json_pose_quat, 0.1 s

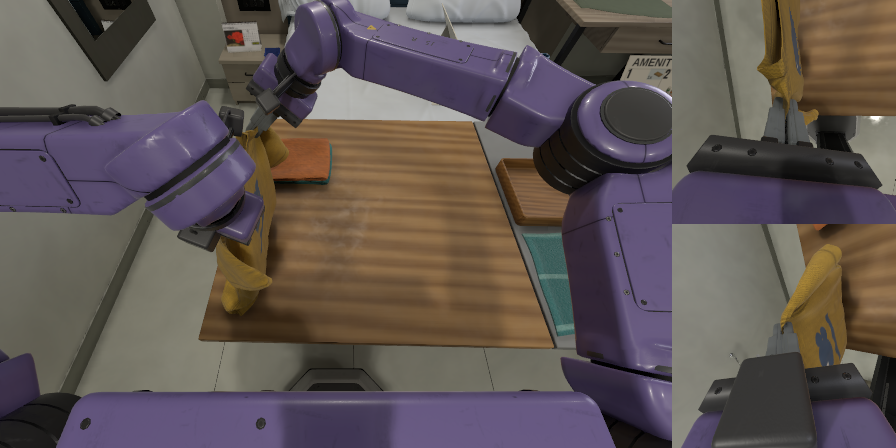R 551 145 325, 10 64 -76, -17 -74 -65, 3. L 338 153 326, 34 22 -91, -25 -91 -32, 7. Base. Head 0 57. Camera 120 0 668, 54 0 -84, 0 -100 0
{"right": {"position": [0.551, 0.145, 0.325], "rotation": [0.344, -0.934, 0.096, -0.016], "gripper": 0.003}, "left": {"position": [0.338, 0.153, 0.326], "rotation": [0.141, -0.966, 0.153, -0.153], "gripper": 0.007}, "base": [0.000, 0.000, 0.000], "head": [-0.001, 0.999]}

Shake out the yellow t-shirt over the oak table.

{"right": {"position": [0.551, 0.114, 0.300], "rotation": [0.324, -0.942, 0.093, -0.013]}, "left": {"position": [0.338, 0.123, 0.301], "rotation": [0.132, -0.968, 0.150, -0.151], "gripper": 0.008}, "head": [-0.002, 0.998]}
